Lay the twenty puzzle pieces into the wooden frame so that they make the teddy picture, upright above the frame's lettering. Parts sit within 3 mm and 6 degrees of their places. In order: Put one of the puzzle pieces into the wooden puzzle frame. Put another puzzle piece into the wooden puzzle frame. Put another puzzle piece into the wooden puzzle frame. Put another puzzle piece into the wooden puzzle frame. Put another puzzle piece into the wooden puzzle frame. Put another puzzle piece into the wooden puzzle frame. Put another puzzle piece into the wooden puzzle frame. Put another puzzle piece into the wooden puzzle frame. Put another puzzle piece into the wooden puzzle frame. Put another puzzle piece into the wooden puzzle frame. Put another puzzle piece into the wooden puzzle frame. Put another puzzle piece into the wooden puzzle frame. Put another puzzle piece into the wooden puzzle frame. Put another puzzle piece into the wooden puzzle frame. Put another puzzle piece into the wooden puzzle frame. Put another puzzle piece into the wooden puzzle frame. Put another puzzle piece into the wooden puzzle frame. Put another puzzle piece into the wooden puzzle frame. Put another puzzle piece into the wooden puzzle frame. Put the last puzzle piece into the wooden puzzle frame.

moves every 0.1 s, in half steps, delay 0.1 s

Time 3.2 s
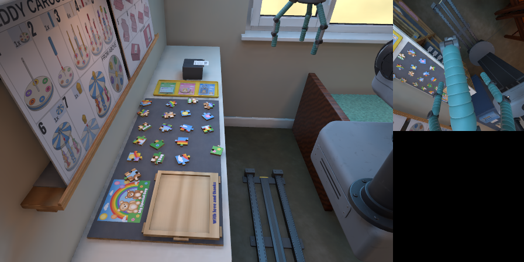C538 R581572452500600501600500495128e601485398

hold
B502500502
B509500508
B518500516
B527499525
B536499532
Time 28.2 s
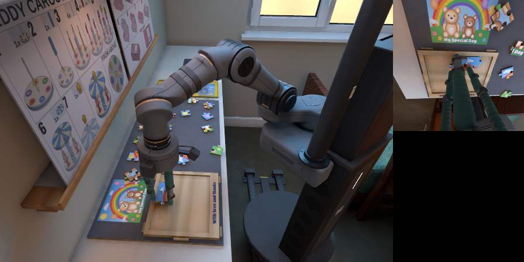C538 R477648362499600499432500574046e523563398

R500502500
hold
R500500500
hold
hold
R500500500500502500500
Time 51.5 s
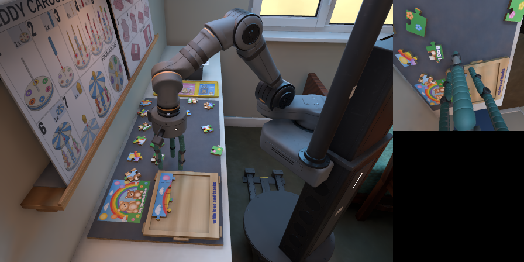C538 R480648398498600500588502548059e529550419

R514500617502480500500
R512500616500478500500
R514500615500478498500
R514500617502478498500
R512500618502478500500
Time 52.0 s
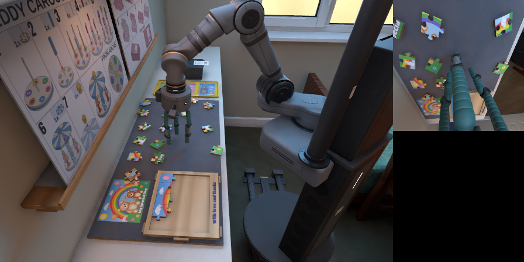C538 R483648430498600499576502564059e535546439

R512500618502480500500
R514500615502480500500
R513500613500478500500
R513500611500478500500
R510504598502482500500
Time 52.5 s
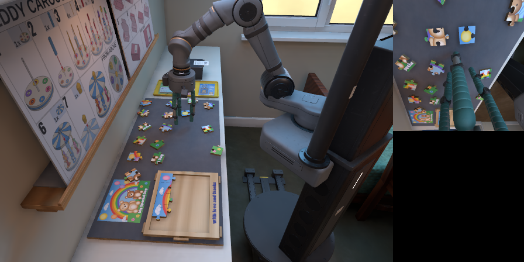C538 R486648462498600499562502579059e539545457

R507508578502486500500
R505510552502490500500
R503510532
R502508514500498500500
R501506504
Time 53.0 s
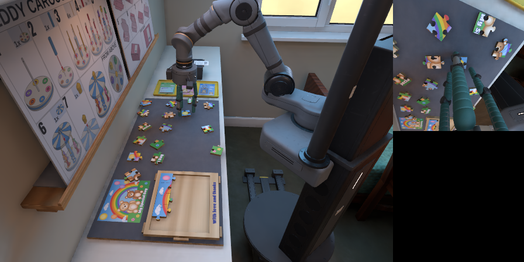C538 R488650478499600500554501584059e539547467

hold
hold
hold
hold
R500506498
R500510498
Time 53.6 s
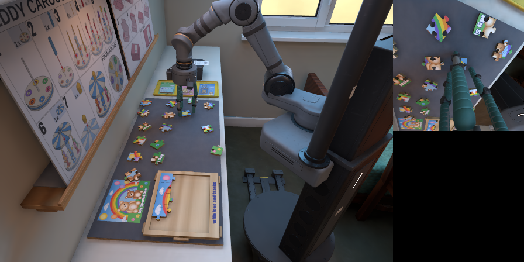C538 R488651478498600499553501585059e539547468

R500510498
R500508500
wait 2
R500500500
R500500500500500500482
hold
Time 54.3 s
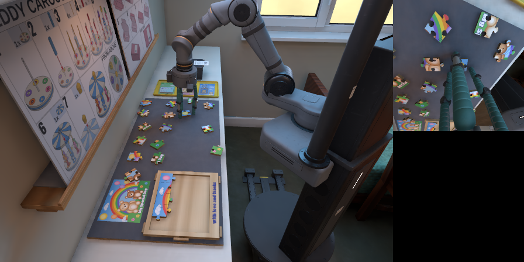C538 R488653478499600499553501585059e538548468

hold
hold
hold
hold
hold
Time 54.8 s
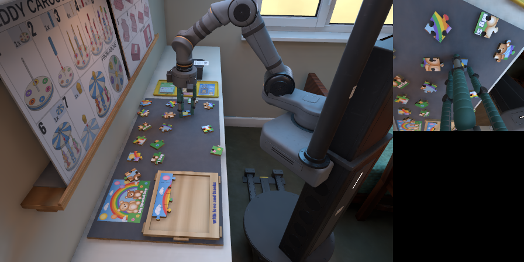C538 R488653478499600499553501585047e538548468

R500500500500500500490
R500496500
R500490500
R500486500
R500482500
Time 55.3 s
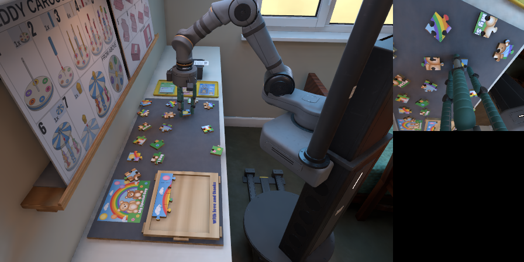C538 R488651478499600499553501585046e538548468

R500484500
hold
hold
R500500500
hold
R499498494
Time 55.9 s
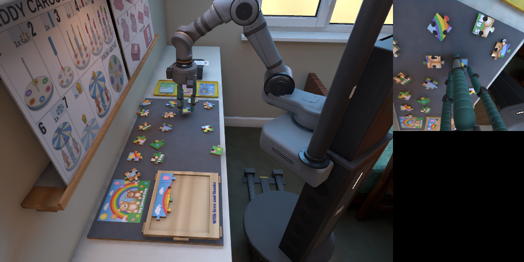C538 R488649478499600499553501585046e539547468

R497494484
R495492460500502500500
R492490430500504500500
R488492405500506500500
R487494389500506498500
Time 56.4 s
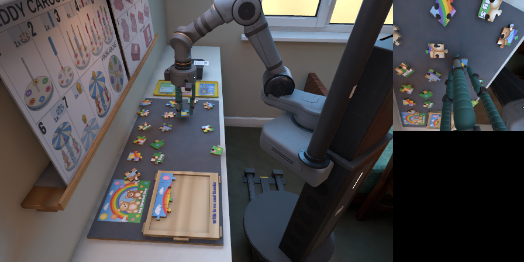C538 R487647467498600499555501583046e540546463

R486498383500506498500
R486500383500506500500
R486500383500508500500
R486500381498508500500
R486500381498506500500
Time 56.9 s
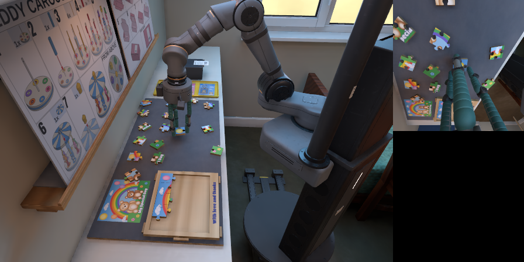C538 R483647435499600500561501579046e536545446

R486500381500506500500
R484500381500506502500
R484500383498506502500
R486500383498506500500
R486500383498508500500
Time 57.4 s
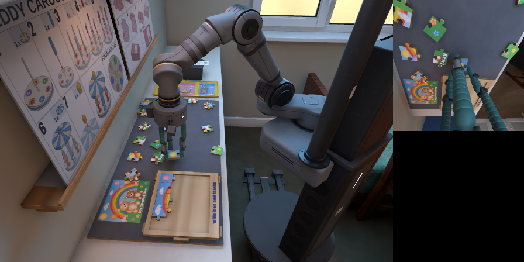C538 R480647402499600500566501575046e531549426

R486500381500508500500
R486500383500506500500
R486500381498506502500
R484500381498508502500
R485500385500506502500
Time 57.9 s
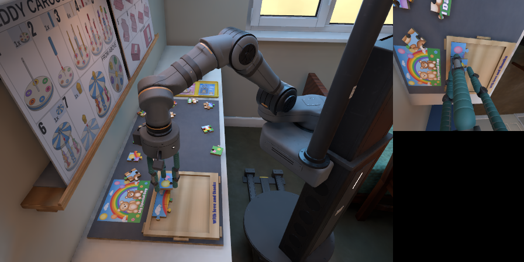C538 R477646369499600500571501571046e525557404

R486500393500506502500
R488502407498506502500
R490504429
R492506453498502502500
R496508474
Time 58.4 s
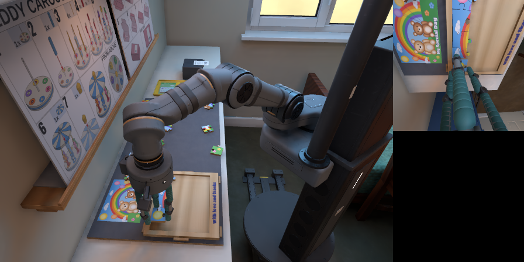C538 R474647345499600500574501567046e521572383

R496506489
R498504498
hold
R500500500
hold
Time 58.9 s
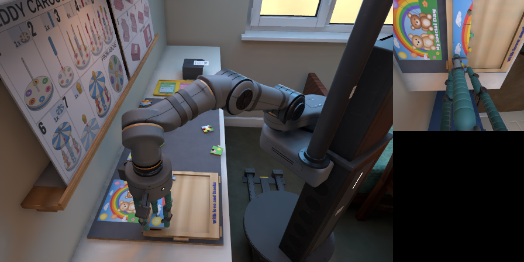C538 R474648342498600499575502567046e521575380

hold
hold
R500504500
R500506500500500502500
hold
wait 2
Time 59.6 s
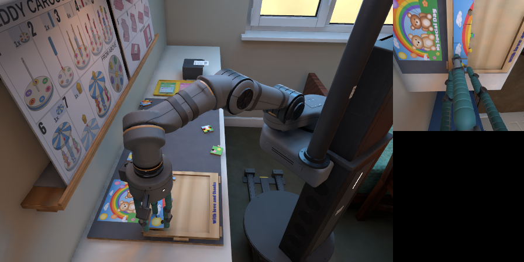C538 R474649342498600500574502567046e521574380

hold
hold
R500500500500500498500
R500502500
R500504500
R500504502
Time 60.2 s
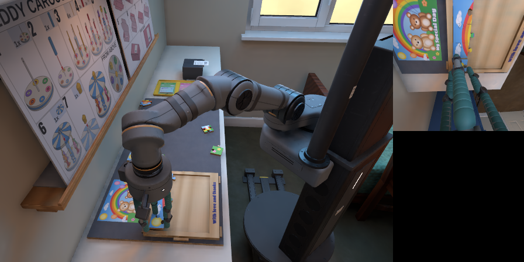C538 R474649342498600499575501567046e520575380

hold
R500500500
hold
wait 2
R500502500
R500502500500502502510
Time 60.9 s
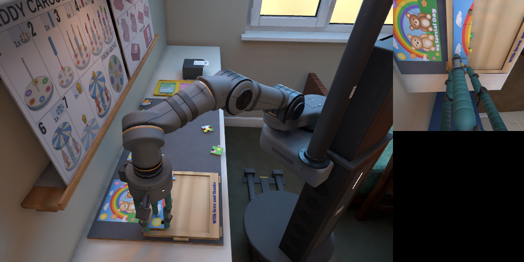C538 R474650342498600499575502567046e520575380

R500502500500502502509
hold
hold
hold
hold
R500496500500500500504
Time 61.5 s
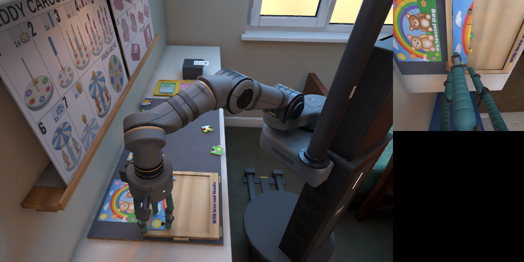C538 R474650342498600500575502566055e521574380

R500492502
R500490512500498500500
R501490528500496500500
R500492557500494500500
R500496583500492500500
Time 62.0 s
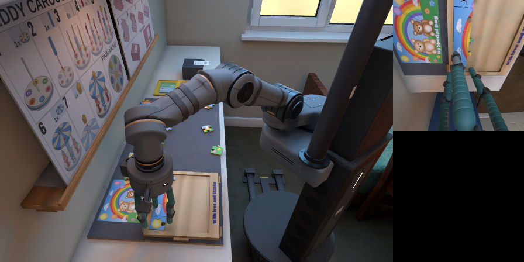C538 R474648347497600500574502568059e521572383

R500498606500488498500
R501498615500486498500
R502500619500486500500
R502500619500486500500
R500500620500486498500
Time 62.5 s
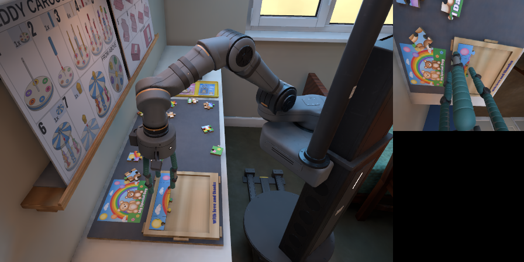C538 R473648376497600499565503576059e523559405

R500500620502488498500
R502500621502488498500
R502500619502486498500
R500500622500486498500
R500502620500486500500
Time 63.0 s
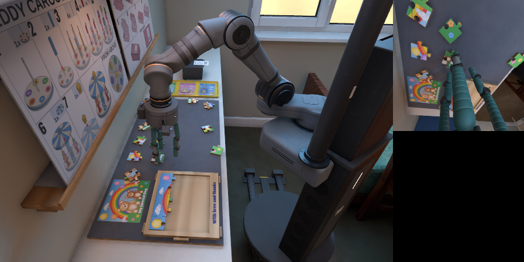C538 R473648409498600499555502584059e526552426

R500500620502488500500
R500500620502486500500
R500500620500486500500
R502500619500488500500
R502500619502488500500
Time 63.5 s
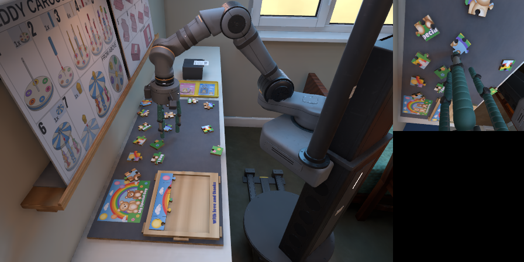C538 R473648442498600498543502590059e528551446

R500502620502486500500
R498502620502486500500
R500500622500486500500
R500500618500486500500
R501502611502488500500
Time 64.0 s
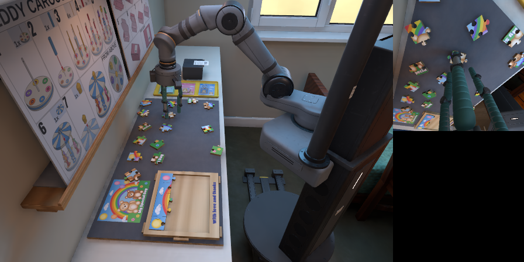C538 R472648475498600499531502595059e528553464

R500504597502490500500
R499506579500490500500
R499510555
R499512533502496502500
R498508514
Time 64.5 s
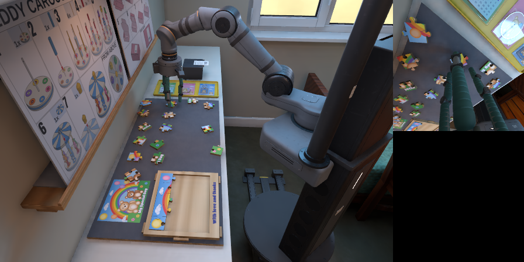C538 R472650497499600498523502597059e526560478

hold
hold
hold
R500506500
R500510500502500498500
R500510500
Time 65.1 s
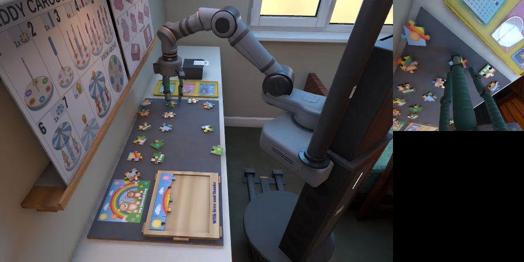C538 R472651498498600500522501597059e526560479

R500506500
hold
hold
R500500498500500500482
hold
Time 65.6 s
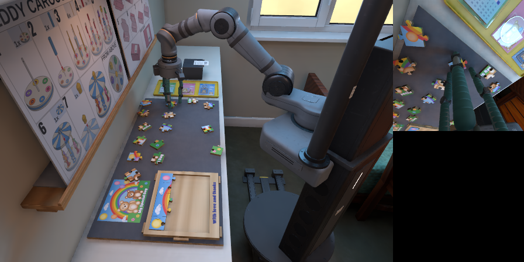C538 R472653498499600500522500597059e525561479

hold
hold
hold
hold
hold
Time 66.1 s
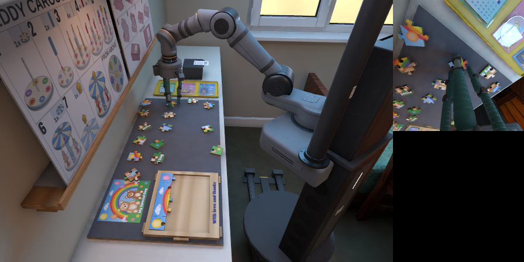C538 R472653498499600500522500597046e525561478

R500500500500500500490
hold
R500494500
R500488500
R500482500
R500482500
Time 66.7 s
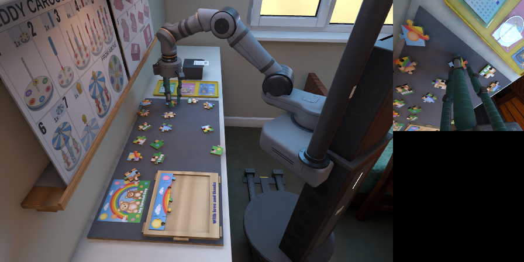C538 R472651498499600500522500597046e526561478

R500488500
hold
hold
hold
R502496487500494500500
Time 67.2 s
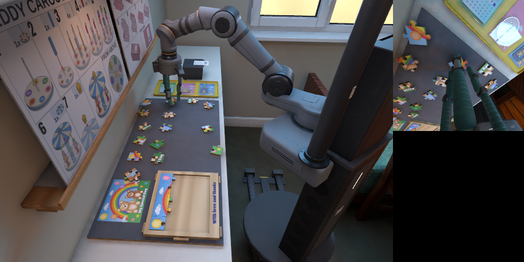C538 R472649498499600500522500597046e526560478

R504494473500486500500
R505492444500474500500
R506492416500462500500
R508494393500452500500
R511496385500446498500
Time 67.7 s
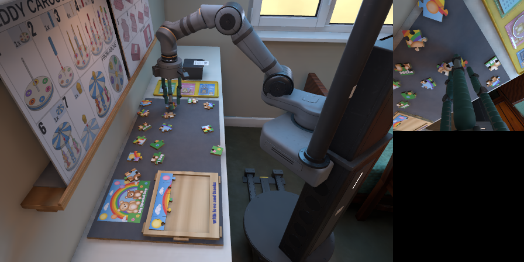C538 R473647483499600500499500600046e528556472

R512498380500444498500
R512500378500444498500
R512500378500444500500
R512500378498442498500
R512498380498442498500
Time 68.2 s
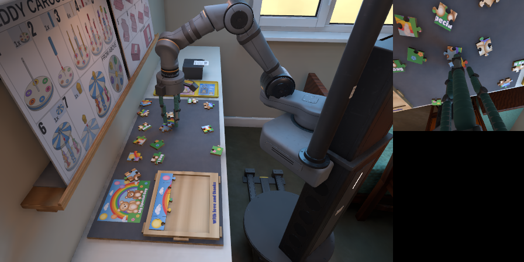C538 R477647450499600501448499585046e531550455

R510500381498444500500
R510500379500444500500
R510500379500444500500
R510500379498444500500
R512500378498444500500
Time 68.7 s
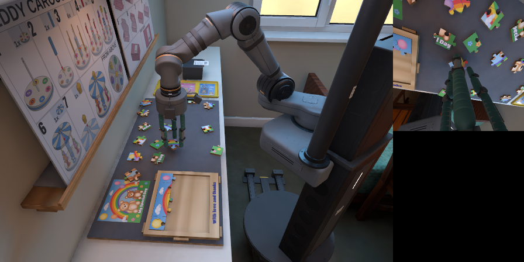C538 R480647417499600500411499546046e532549438

R512500378500444500500
R510500381500444500500
R509500387498446500500
R509500397498452500500
R506502418498462500500
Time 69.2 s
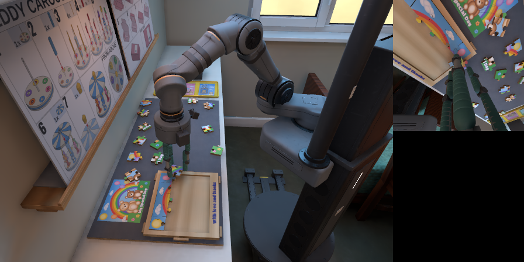C538 R484647385499600500400499495046e530553418

R504506439498472500500
R502508465498482500500
R501508484
R499506496500498500500
R500504500
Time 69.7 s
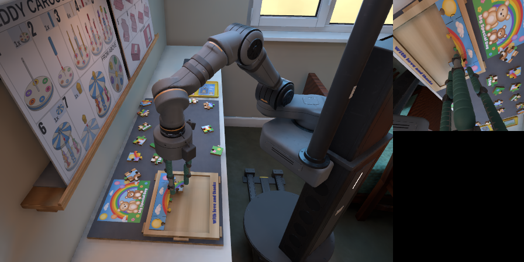C538 R485648373499600499403499476046e529556409

R500502500
hold
hold
R500502500500498500500
R500502500502498498500
hold
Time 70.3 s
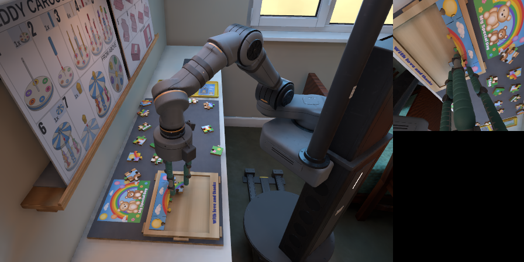C538 R485649373500600500403500475046e529556409

hold
hold
R500500502
R500502502498500498500
R500504500
R500506500
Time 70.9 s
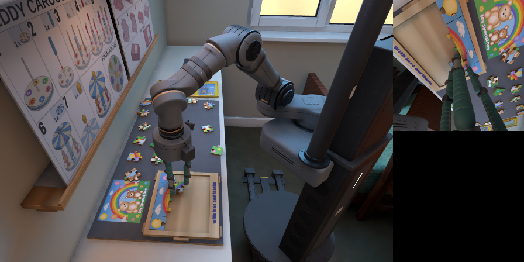C538 R485649373501600500403501475046e528557408

R500504500
hold
hold
R500502500
R500504498500502500510
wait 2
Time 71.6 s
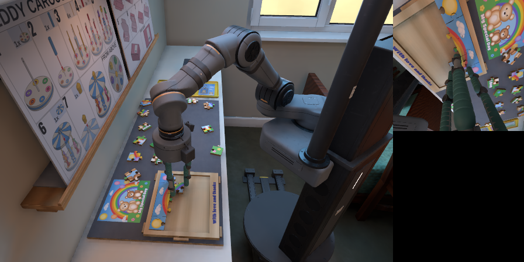C538 R485650373501600499403501475048e528557408

hold
hold
hold
R500496500500500500503
R500492502
R498490511500506500500
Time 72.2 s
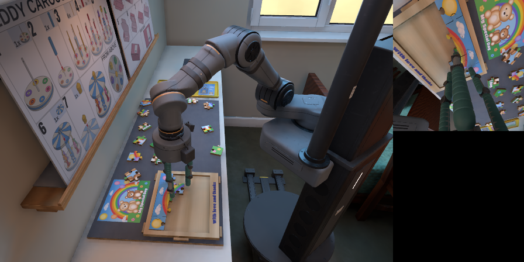C538 R485650373501600499403501476059e528557408

R496490523500512500500
R490494548500524500500
R486496573500538500500
R483498592500548500500
R481500601500552500500
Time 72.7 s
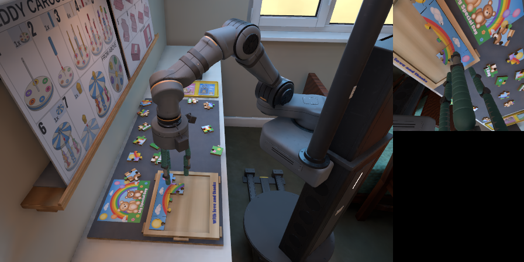C538 R482648386501600499400501499059e528555415

R479500605502554500500
R482500607502554500500
R481500605500554500500
R480500607500554500500
R479500605502554500500
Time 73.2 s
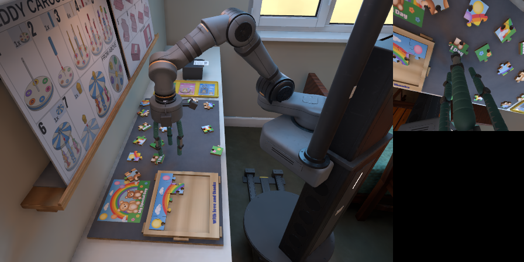C538 R477648414500600499412501548059e528552432

R481502605502554500500
R481502603502552500500
R481500601502552500500
R482504586502546500500
R486506571502536500500
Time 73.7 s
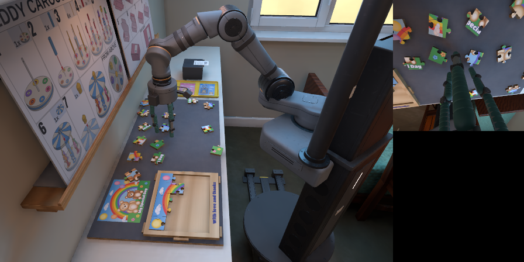C538 R471648442500600499447501585059e526553447

R492510546502524500500
R494512527500514502500
R498508513500506502500
R501504504
hold
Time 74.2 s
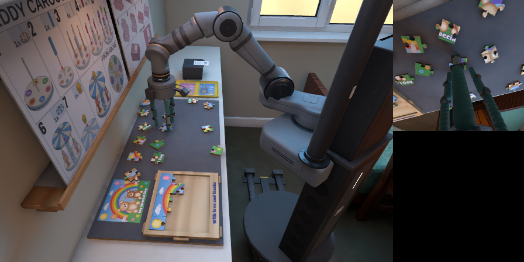C538 R469651452500600499462501592059e524555453

hold
hold
R500506498
R498510498500500502500
R500510498
R500508500
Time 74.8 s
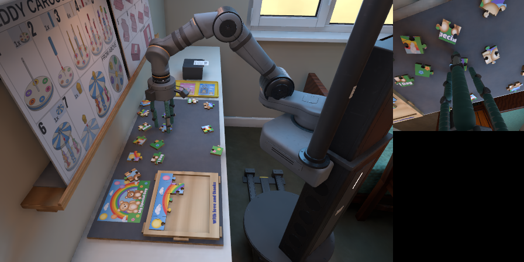C538 R469652451500600500461500592059e524555453

hold
hold
R500500500500500500482
hold
hold
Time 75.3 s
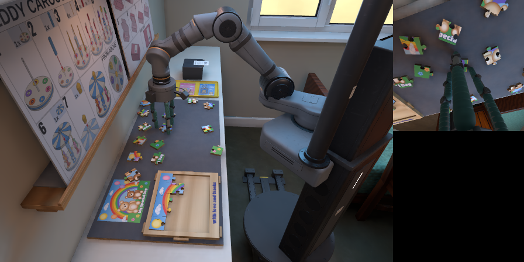C538 R469653451499600500461500592059e523556453

hold
hold
hold
hold
R500500500500500500490
